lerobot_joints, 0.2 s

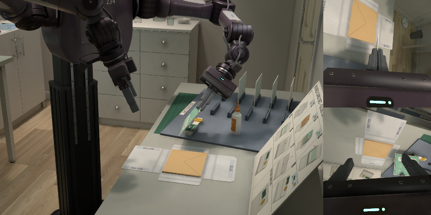R joints 126 45 -122 122 -50 11 109, 457 -89 204, 20 33 -92, -86 52 0, 110. L joints 72 67 -81 104 -54 28 -86, 474 156 136, 2 -73 -68, -62 -55 57, 1. Torso joints 734. Base. Camera 1375 -699 600, -74 57 -36, 61 79 2
{"right_j1.pos": 126.1, "right_j2.pos": 45.4, "right_j3.pos": -122.0, "right_j4.pos": 122.3, "right_j5.pos": -49.9, "right_j6.pos": 11.3, "right_j7.pos": 109.4, "right_grip.pos": 100, "left_j1.pos": 72.0, "left_j2.pos": 66.5, "left_j3.pos": -80.8, "left_j4.pos": 103.7, "left_j5.pos": -53.8, "left_j6.pos": 27.7, "left_j7.pos": -85.9, "left_grip.pos": 1, "t1.pos": 734.3, "forward.pos": 0.0, "left.pos": 0.0, "turn_left.pos": 0.0}

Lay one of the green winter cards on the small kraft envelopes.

{"right_j1.pos": 126.1, "right_j2.pos": 45.5, "right_j3.pos": -121.9, "right_j4.pos": 122.3, "right_j5.pos": -49.9, "right_j6.pos": 11.3, "right_j7.pos": 109.4, "right_grip.pos": 100, "left_j1.pos": 73.6, "left_j2.pos": 57.3, "left_j3.pos": -83.0, "left_j4.pos": 97.7, "left_j5.pos": -52.2, "left_j6.pos": 25.2, "left_j7.pos": -83.6, "left_grip.pos": 0, "t1.pos": 734.0, "forward.pos": 0.0, "left.pos": 0.0, "turn_left.pos": 0.0}
